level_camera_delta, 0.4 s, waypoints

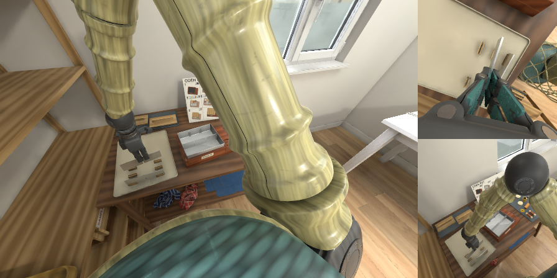R -310 526 395, 0 100 0, 49 0 -87, 2. Head -33 46. Camera 651, 0 72 70, 100 0 0

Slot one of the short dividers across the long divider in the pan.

R549456531499459500498 E501500
